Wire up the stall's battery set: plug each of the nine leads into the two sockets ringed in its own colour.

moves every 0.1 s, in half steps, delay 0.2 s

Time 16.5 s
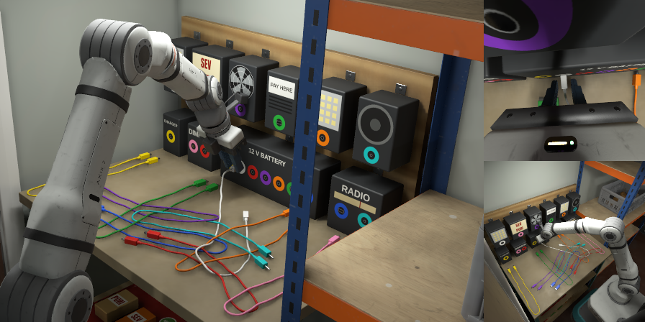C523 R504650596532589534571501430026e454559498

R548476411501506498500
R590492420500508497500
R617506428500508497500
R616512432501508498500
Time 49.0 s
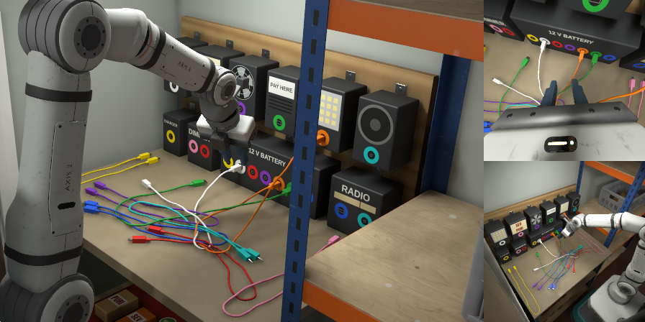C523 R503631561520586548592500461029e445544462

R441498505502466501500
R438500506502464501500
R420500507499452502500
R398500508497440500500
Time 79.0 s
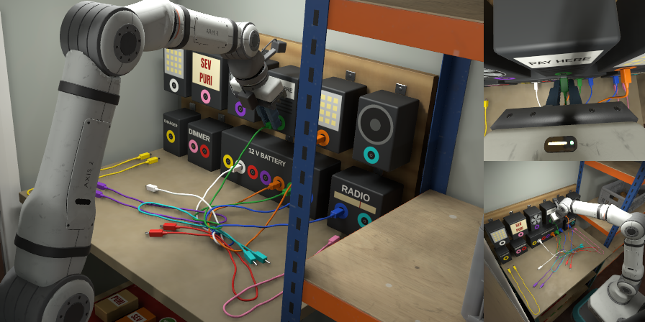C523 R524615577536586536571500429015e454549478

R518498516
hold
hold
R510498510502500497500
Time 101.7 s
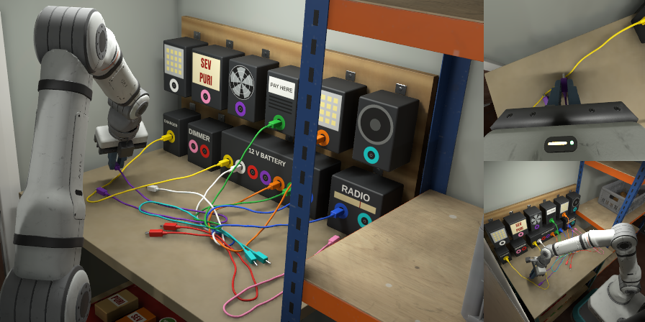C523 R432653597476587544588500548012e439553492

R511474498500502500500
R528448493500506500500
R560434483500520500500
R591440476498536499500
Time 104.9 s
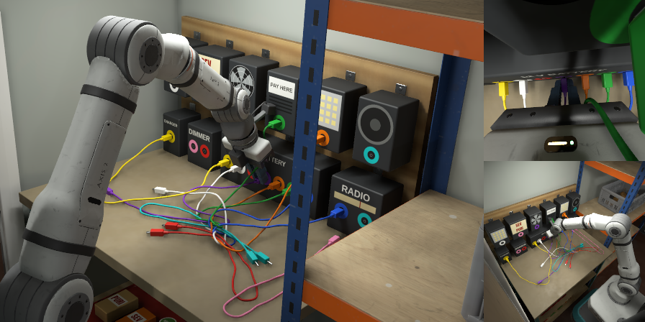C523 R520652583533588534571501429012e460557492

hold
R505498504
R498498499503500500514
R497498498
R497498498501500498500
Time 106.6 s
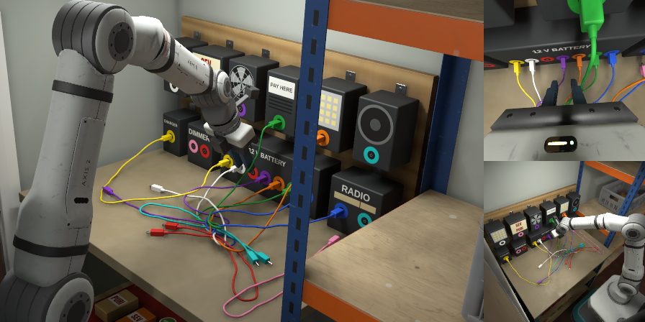C523 R509639572534587535571501429026e450548477

R470468470
R472466471
R470468470500498500500
R470468473500492500500
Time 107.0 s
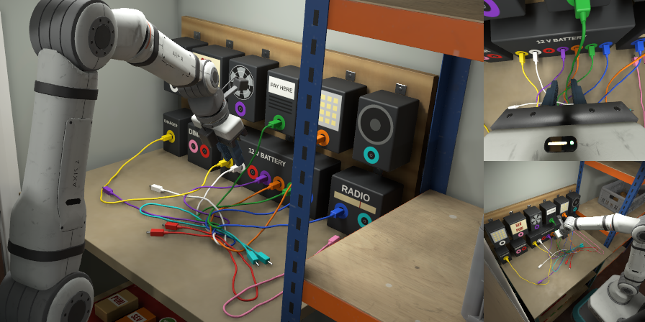C523 R503633566534587535571501429026e445545468

R469470471500484500500
R468470473500476500500
R468474476500466500500
R468478479499460502500
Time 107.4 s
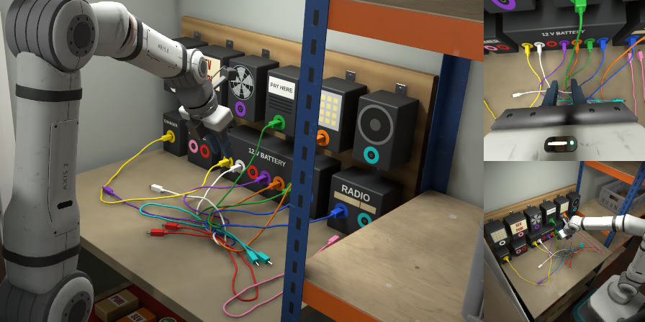C523 R497626560532587537575501433026e441543459

R470482483499456502500
R474486485500452500500
R474490485500446500500
R474492485500440500500
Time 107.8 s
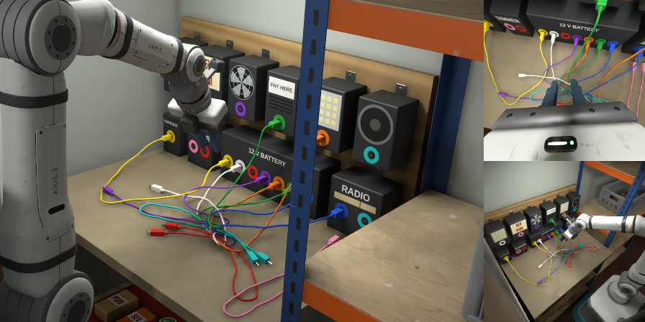C523 R491621556521587544589501455026e437542451

R472494487500434500500
R474496488500428500500
R476498489500426500500
R477500488500426500500
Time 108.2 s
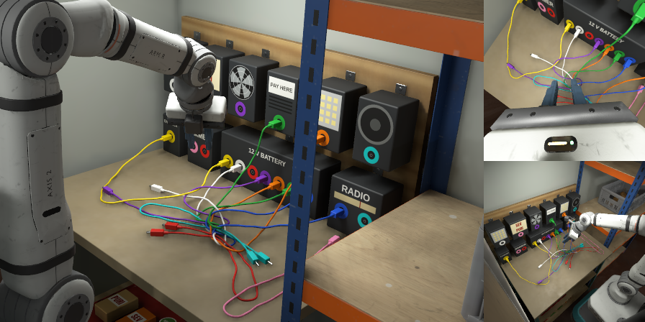C523 R485619553502587549600501495026e436542449

R475502486502428501500
R478504486502428501500
R478508486500426500500
R479514484500426500500
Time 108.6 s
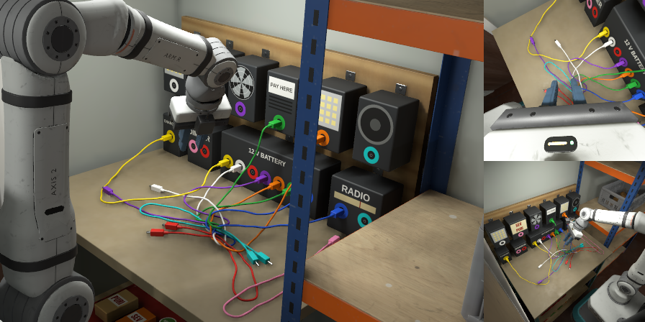C523 R480619550477587544589501545026e439542453

R479522482502428501500
R480536480502432501500
R482566484500448500500
R488596489500466500500
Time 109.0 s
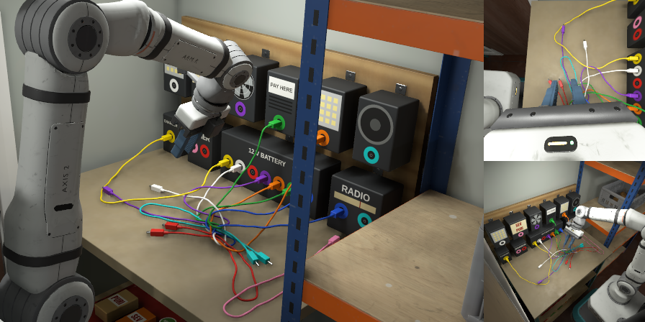C523 R476622547458587527555500583026e445544461

R493612492500482500500
R496610495
R497592498
R498570499
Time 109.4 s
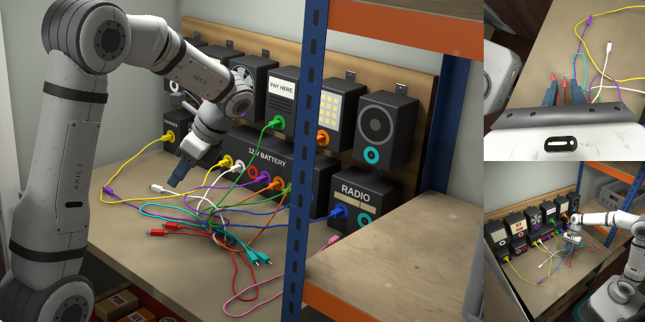C523 R473640544452587515530500595026e451546469

R500538500
hold
hold
hold
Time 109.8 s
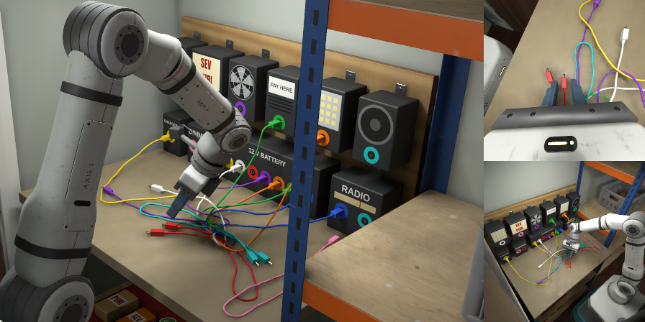C523 R473655544452587515530500595026e456549475

R496514499500506500500
R492528501500510500500
R492534501500510500500
R494530501500506500500
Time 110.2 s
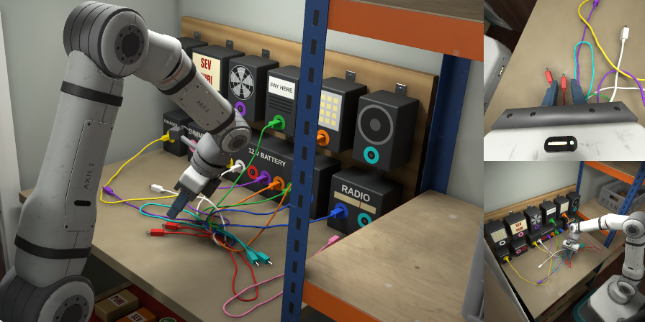C523 R472656544453587515531500595026e456549475

R496524499
R499520502
R500512500
hold
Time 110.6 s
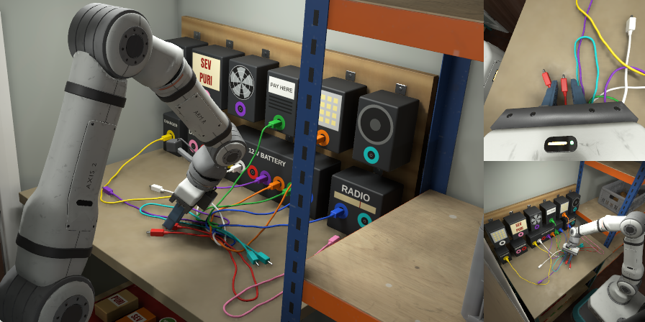C523 R471662544453587518536500593026e457550477

R500500500
R500500500500500500475
hold
hold
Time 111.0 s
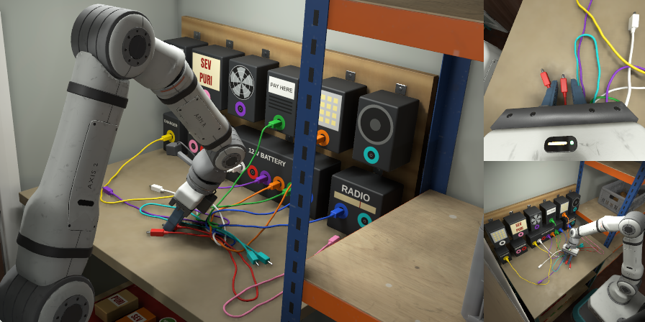C523 R471664544453587518536500593025e458550478

hold
R500498500
R500486500
R500472500
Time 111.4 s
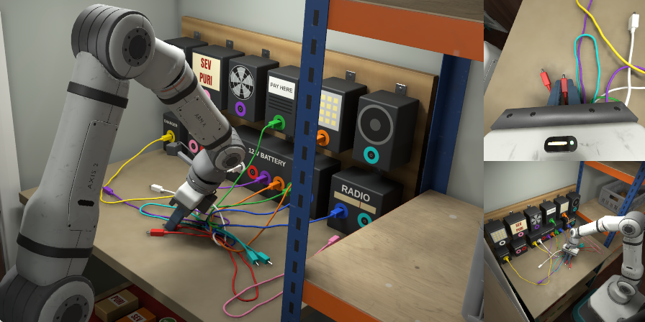C523 R471664544453587518536500593012e458550478

R500456500
R500450500
R500458500
R500474500
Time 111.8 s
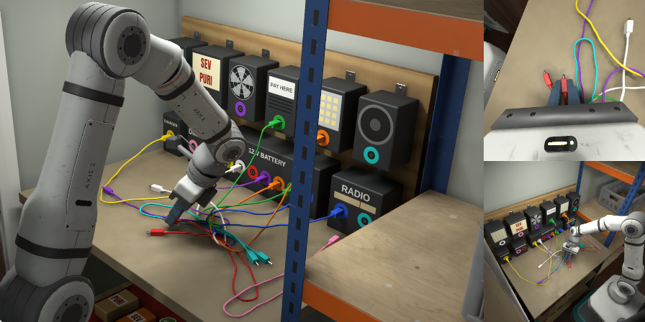C523 R471659544453587518536500593012e456549476

R500488500
hold
hold
hold
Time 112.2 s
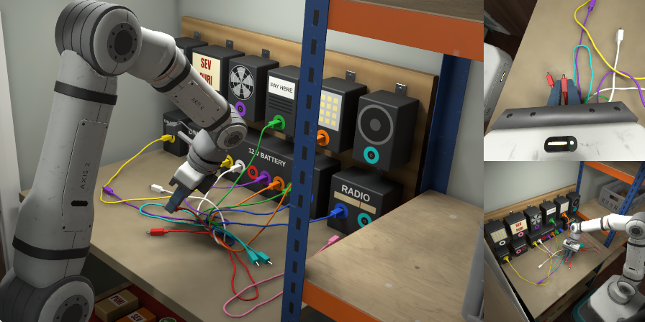C523 R471652544453587518536500593012e454548473

R504474508
R509446514
R510434513
R507440510
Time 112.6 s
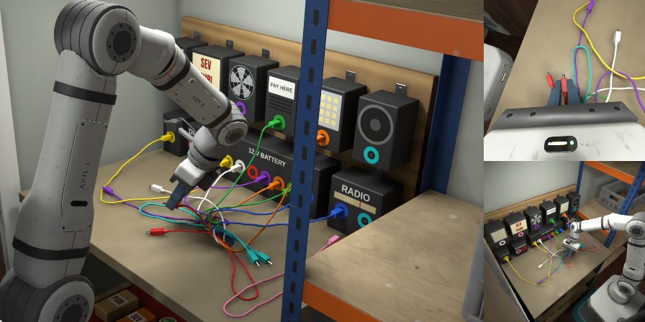C523 R472649545453587518536500593012e453547472

R507446508
R505448506
R504448505
R504448505500502500500
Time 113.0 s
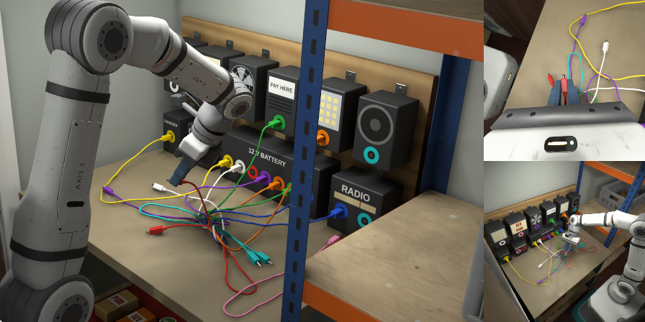C523 R473637547453587518536500593012e451546469

R502448507500506500500
R504450511502510501500
R508452523502524504500
R512458534502538507500
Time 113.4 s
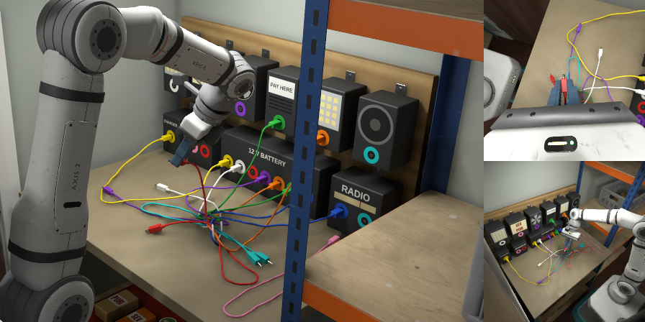C523 R474626549454587519538500592012e449545467

R518474546504554508500
R523492552505566506500
R529510555505572504500
R533518553506572502500
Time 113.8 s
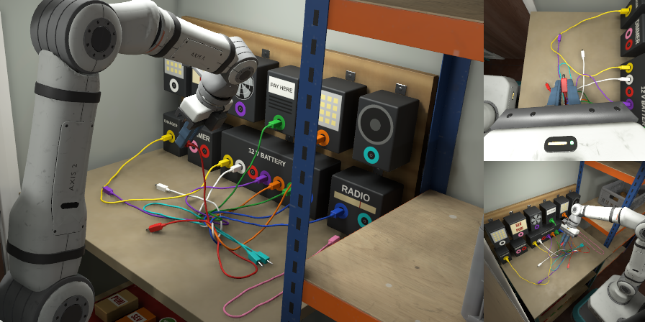C523 R477619556458584534564501577012e448545465

R538526549504572501500
R542530544503572500500
R544534541501572498500
R545536539501572498500
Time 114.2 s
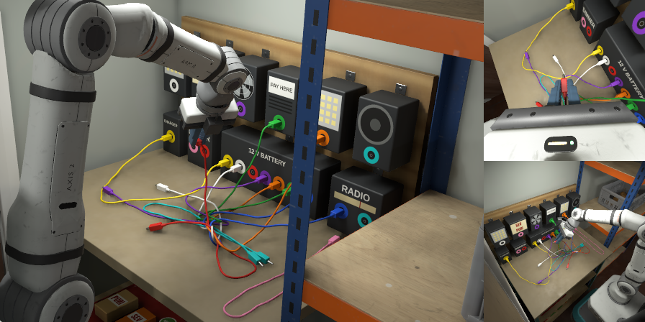C523 R484623567479582553593501536012e446544463

R547538538500572500500
R546538535500570500500
R541536531501564498500
R538532529501558498500
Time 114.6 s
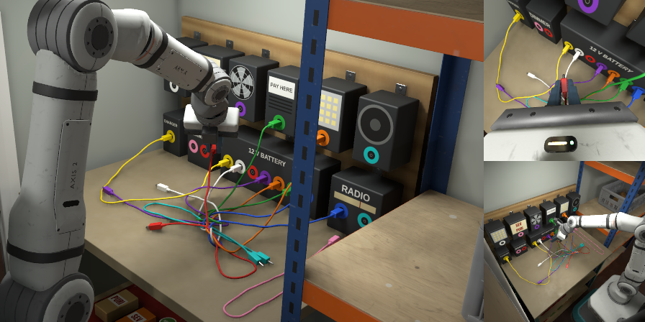C523 R493631575507582557599501486012e446545467

R535528527501552498500
R534530525501548498500
R530534523501542498500
R530536520500534500500
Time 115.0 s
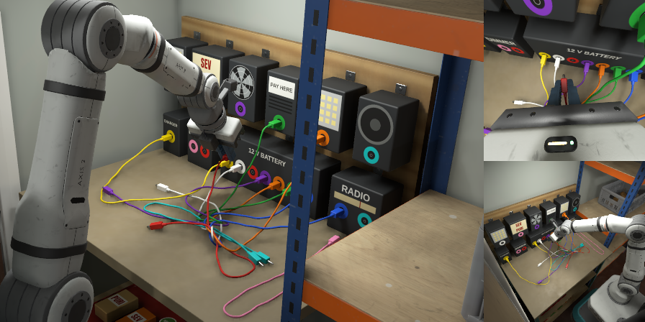C523 R501638581529582550586500449012e448547475

R526540519500524500500
R524540518500518500500
R520542517
R518538516
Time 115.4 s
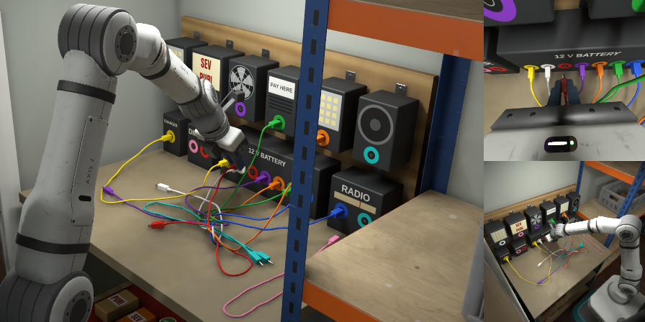C523 R507646585540581542573500432012e451551485

R511524508
R503510502
hold
hold
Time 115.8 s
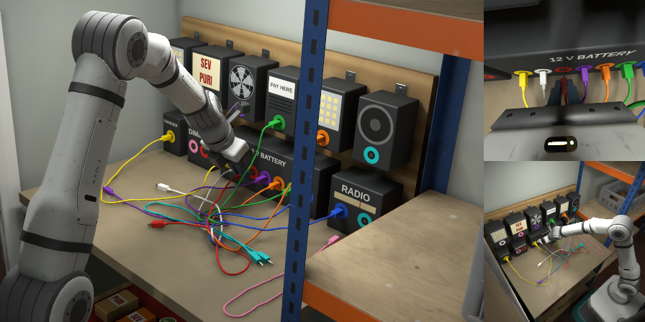C523 R510652588541582541571500430012e454555491

hold
R504498505
R510498510
R513500512
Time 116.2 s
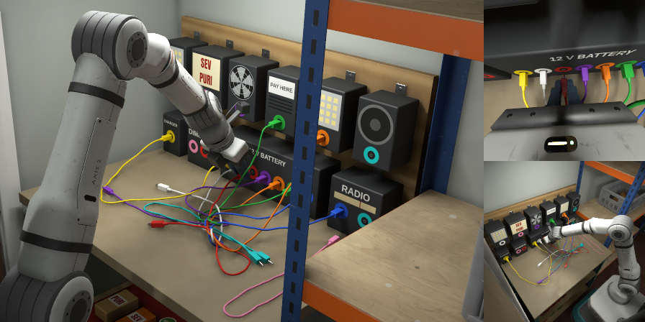C523 R509652588541581541571500430012e454555491

R512500511
R510500510
R512498511
R514498515
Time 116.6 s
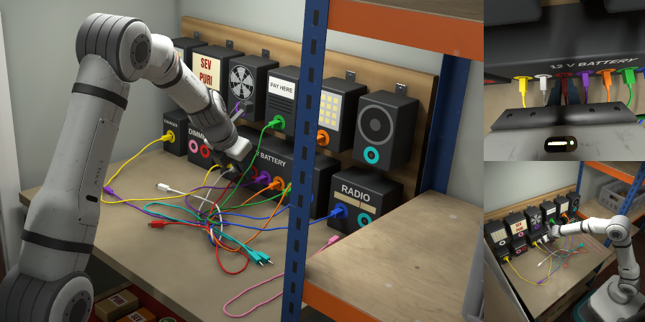C523 R512652590540582541571500430012e455556493

R515498516
hold
hold
R504498505
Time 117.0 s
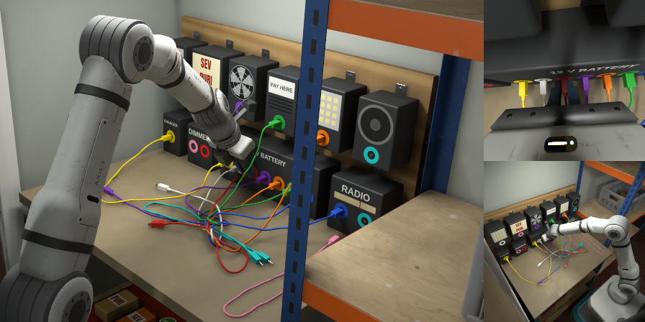C523 R513652591540582540571500429012e456557494

R498498499504500498514
R497498498
hold
R497498498500500500500
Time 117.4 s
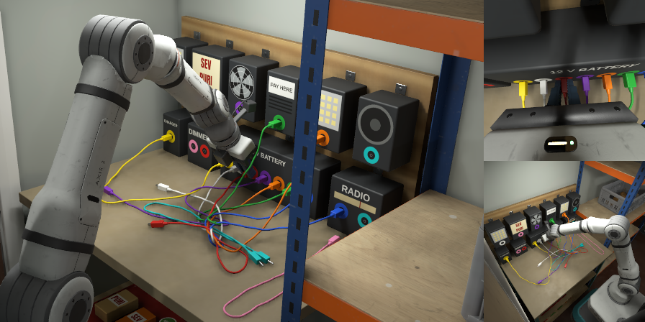C523 R513652591541582541571501429012e456557494

hold
hold
R498496499
R488478489
R477460478
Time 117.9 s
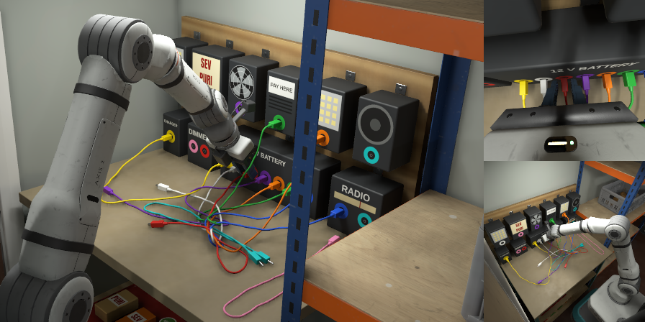C523 R512652591541581541571501429026e456556494

R471454468
R469464469500498500500
R467472470500488500500
R466472469499476502500
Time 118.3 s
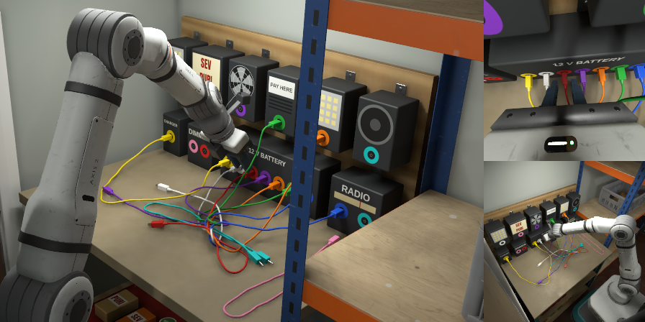C523 R509646587541581542571501429026e452553488

R469472471499464502500
R468472476499456502500
R468474479497452500500
R471474478497452500500
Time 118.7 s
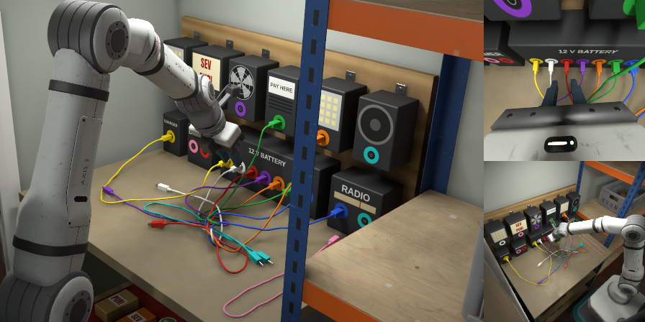C523 R502640581534582547581501441026e449548478

R472476481499450502500
R472478481499450502500
R473476482500450500500
R473476482500450500500
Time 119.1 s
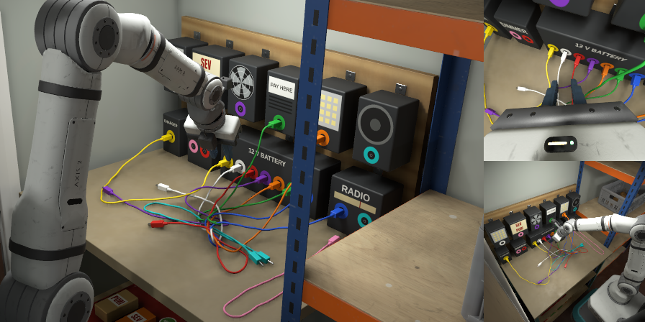C523 R496635576516582554596500471026e447546470

R471476478497446500500
R469476474497440500500
R465476471498434499500
R461478465498428499500
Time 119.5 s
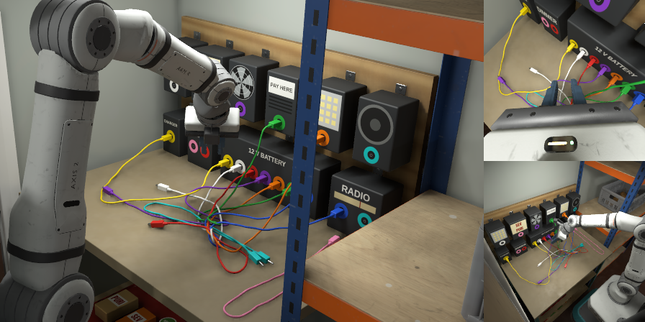C523 R490630572496583556600500506026e447545467

R459482461498426499500
R457490457497426500500
R455504451497426498500
R451522445497428498500
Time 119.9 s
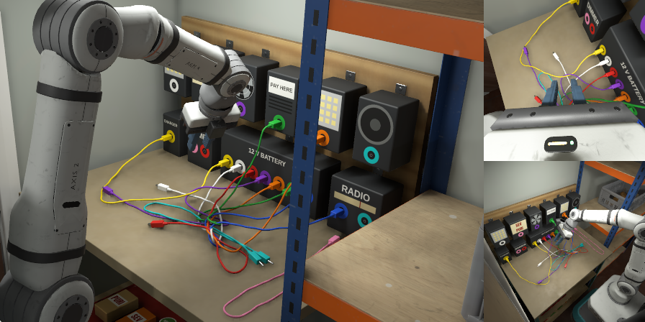C523 R483625565471584547585500553026e449545466

R446554439497434498500
R445582436498442496500
R452600444498454496500
R464600458498468496500
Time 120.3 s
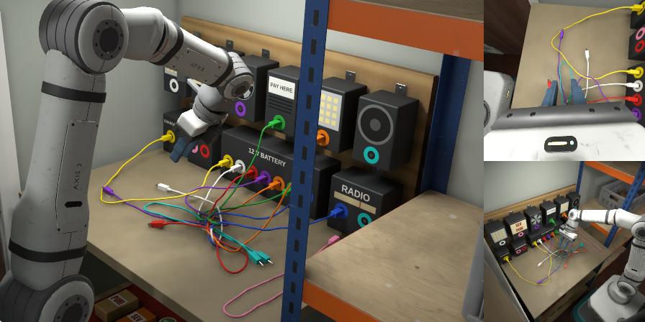C523 R473630555454585526549500587026e450546468

R480588477498482499500
R491568488498492499500
R498538496
R500514500
